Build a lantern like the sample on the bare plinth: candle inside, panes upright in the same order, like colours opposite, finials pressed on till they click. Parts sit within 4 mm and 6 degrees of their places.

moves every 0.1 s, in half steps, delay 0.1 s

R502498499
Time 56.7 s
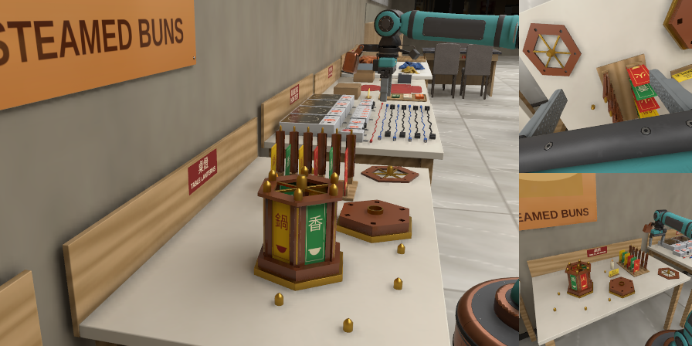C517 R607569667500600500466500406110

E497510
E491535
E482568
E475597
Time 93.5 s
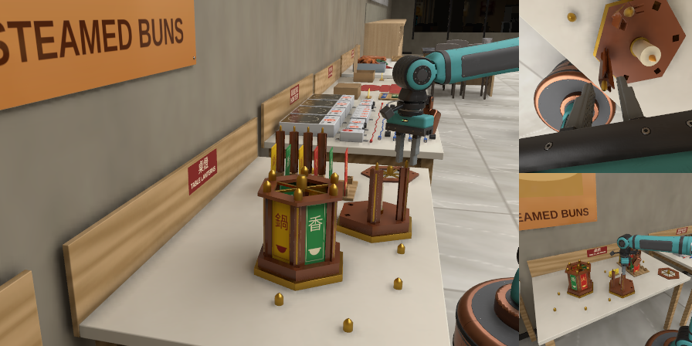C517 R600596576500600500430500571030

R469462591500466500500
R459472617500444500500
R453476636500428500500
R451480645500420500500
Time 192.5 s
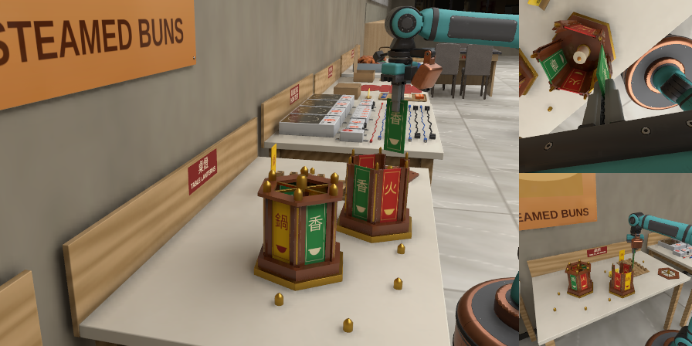C517 R599568603500600500572500569002

R503520500
R503516500
R503510500
hold
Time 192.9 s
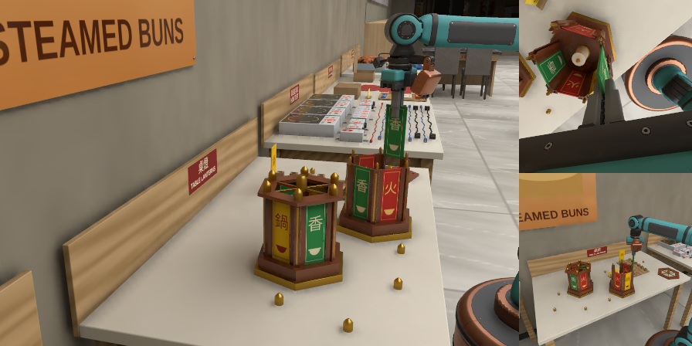C517 R599572603500600500572500569002

hold
hold
R501514501
R501532501
R503556500
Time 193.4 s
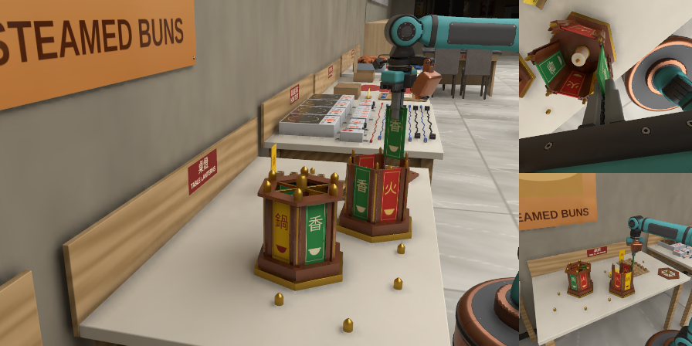C517 R599573603500600500572500569002

R503572500
R503586500
R503594500
R503594500
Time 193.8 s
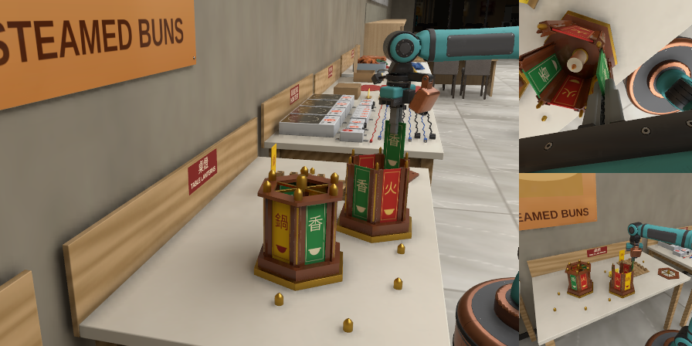C517 R599583603500600500572500569002

R503586500
R503574500
R503560500
R503546500
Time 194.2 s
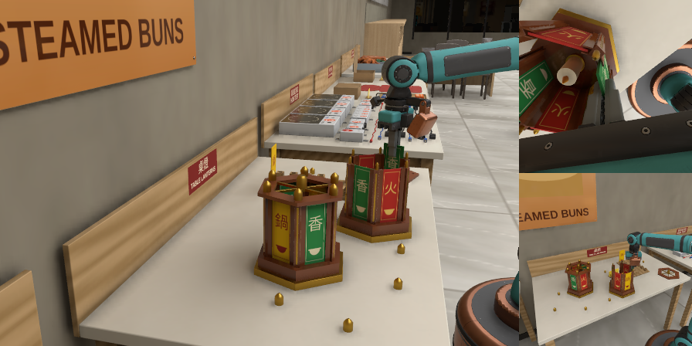C517 R599600603500600500572500569002

R501532499
R503518500
R503506500500500500514
R501500501
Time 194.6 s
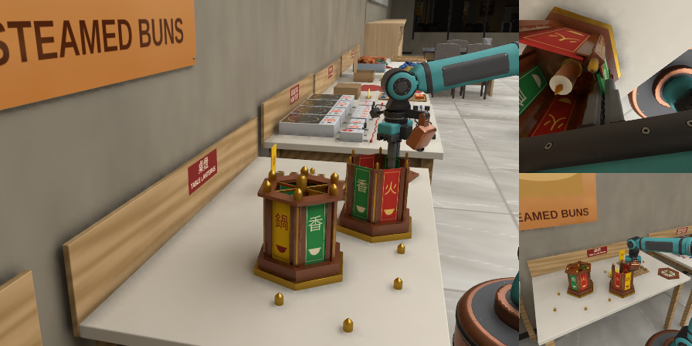C517 R599609603500600500572500569002

hold
hold
R501494499
R503474500
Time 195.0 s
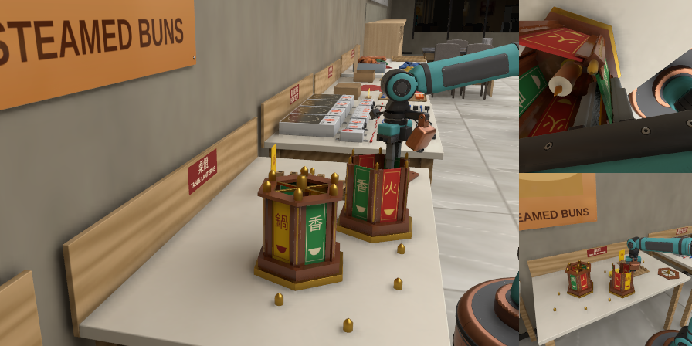C517 R599609603500600500572500569016

R501448501
R496426504
R487416510500504500500
R467422529500512500500
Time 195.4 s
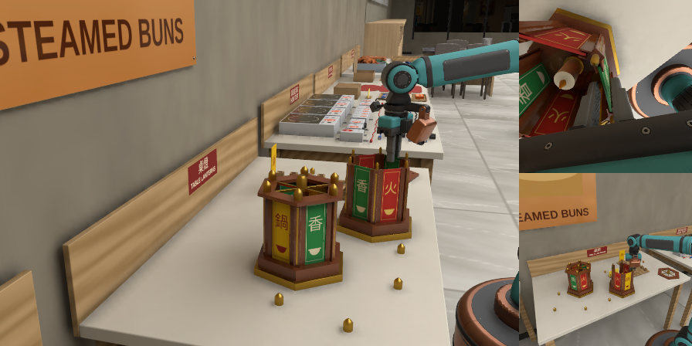C517 R599604603500600500572500569016

R442436550500520500507
R416456572500530500500
R396474585500538500500
R386488594502542501500
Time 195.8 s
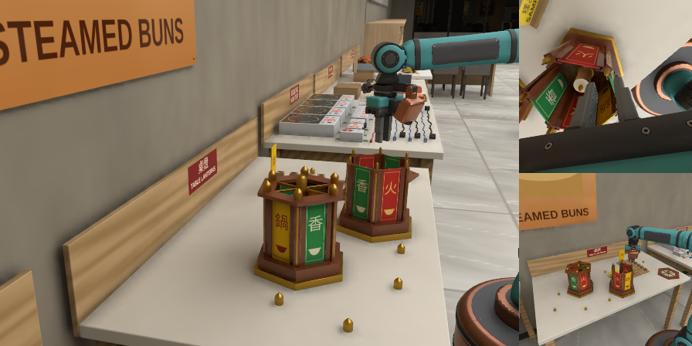C517 R592591609500600500577500563023

R385498598502544501500
R385504597502544501500
R383510598502544501500
R384514596502544501500
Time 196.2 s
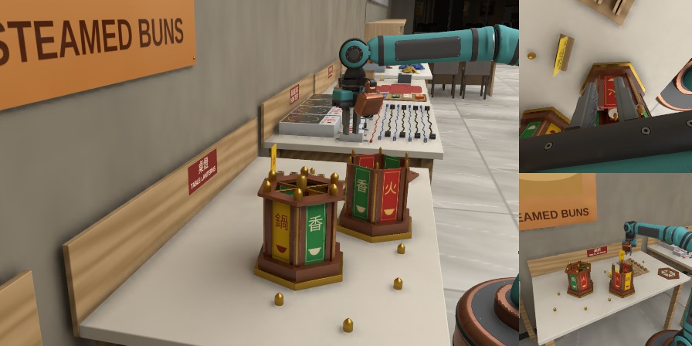C517 R570589627501600500592500539023

R384518598501544503500
R385520595499544502500
R387520598500544502500
R387522596500544500500
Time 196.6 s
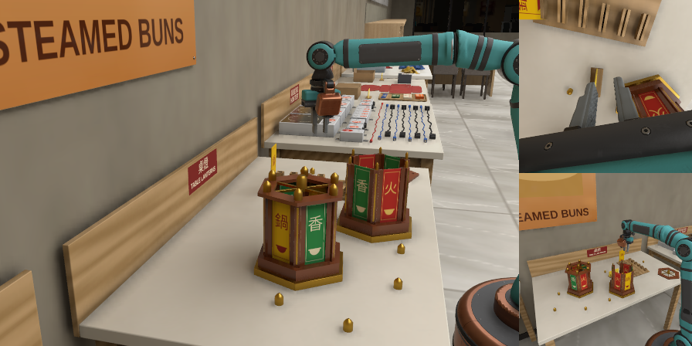C517 R551592642501600500599500516023

R386524595502542500500
R393526589502540502500
R404528581502536502500
R422528565502526502500
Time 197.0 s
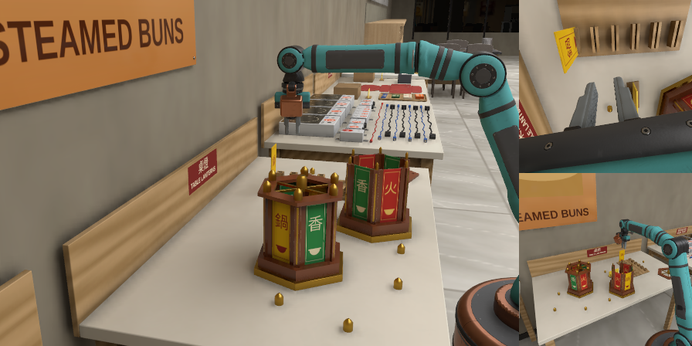C517 R529597661501600499599499487023

R440532550500516502500
R464534531500508502500
R483534515
R495522503
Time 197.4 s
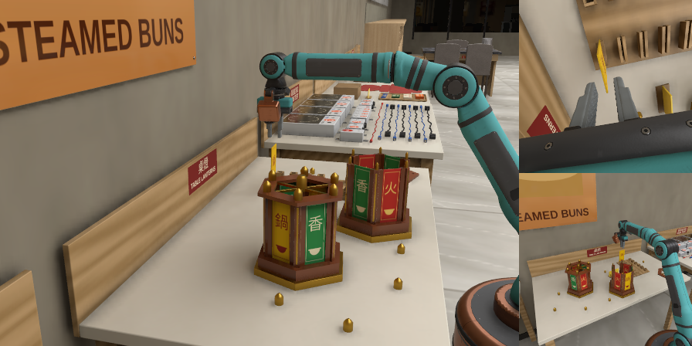C517 R517603671500600500597500474023

hold
hold
hold
R504508499
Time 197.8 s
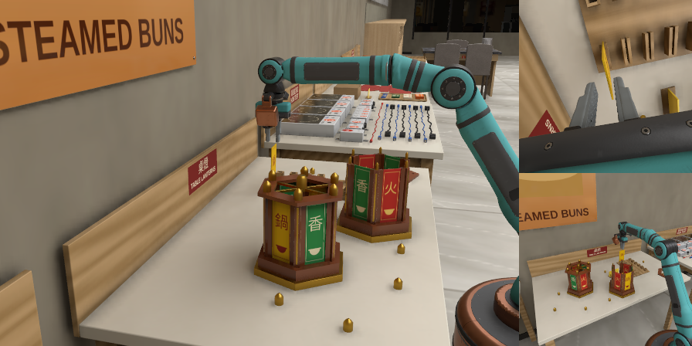C517 R516606671500600500596500474023

R504520499500502500500
R504534499
R501540498
R501540498
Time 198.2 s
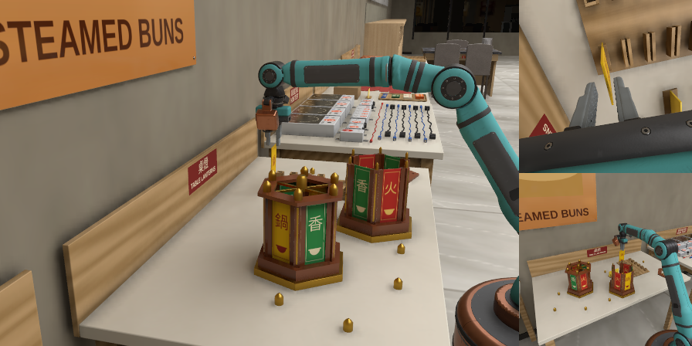C517 R516609671500600500596500473023

R502534499
R502526499
R502518499
R502510499
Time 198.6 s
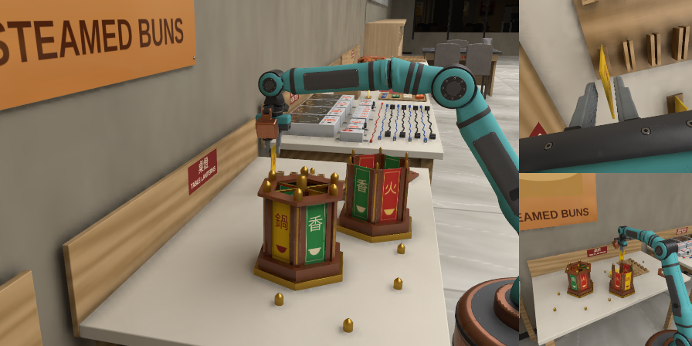C517 R516616671500600500596500473023

hold
hold
hold
R502496499500500500477
hold
